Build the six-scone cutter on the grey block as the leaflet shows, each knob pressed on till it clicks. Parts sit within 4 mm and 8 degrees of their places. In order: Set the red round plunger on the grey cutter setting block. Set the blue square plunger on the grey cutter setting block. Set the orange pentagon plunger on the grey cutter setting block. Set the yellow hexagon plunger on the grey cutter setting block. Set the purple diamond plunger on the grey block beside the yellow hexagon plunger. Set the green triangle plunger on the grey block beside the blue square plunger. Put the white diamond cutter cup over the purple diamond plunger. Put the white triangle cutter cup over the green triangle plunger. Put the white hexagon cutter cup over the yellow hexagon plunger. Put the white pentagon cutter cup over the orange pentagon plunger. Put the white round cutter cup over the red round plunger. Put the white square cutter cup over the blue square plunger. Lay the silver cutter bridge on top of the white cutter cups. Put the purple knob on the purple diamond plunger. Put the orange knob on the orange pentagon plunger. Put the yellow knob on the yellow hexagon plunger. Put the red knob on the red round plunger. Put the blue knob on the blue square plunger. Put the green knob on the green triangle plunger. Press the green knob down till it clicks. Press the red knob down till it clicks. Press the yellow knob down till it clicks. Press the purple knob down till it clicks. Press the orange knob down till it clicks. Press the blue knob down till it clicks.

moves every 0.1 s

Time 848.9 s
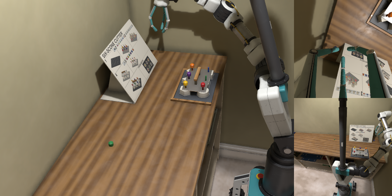C536 R502720715490599497462494408033t500478700i520511700m480511700e589688691

R470539526
R468537518500500499500
R471540513
R476547509501500499500
R483550505
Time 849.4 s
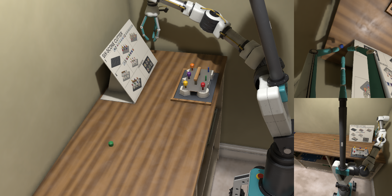C536 R489739725492600496462493408033t500478700i520511700m480511700e569696679

R490547501e492523505
R496537499e504517514
R500525497500500501500e505513512
R501516496
R501507497
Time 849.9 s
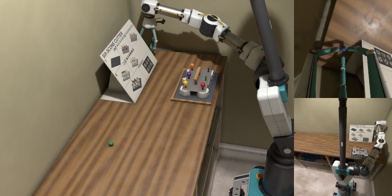C536 R485755726493600496462493408033t500478700i520511700m480511700e570704684

R503500497
hold
hold
hold
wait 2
R503498496
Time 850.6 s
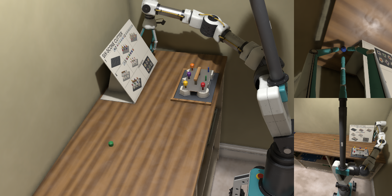C536 R485756726492600496462493408033t500478700i520511700m480511700e571704685

hold
hold
hold
hold
R502504497
R502510495
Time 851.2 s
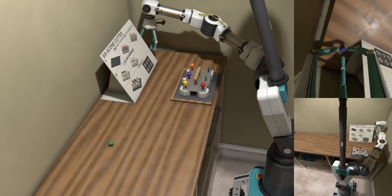C536 R485756725492600496462493408033t500478700i520511700m480511700e572704686

R501517495
R500519496
R500516497
R501511497
R502505498500500500500
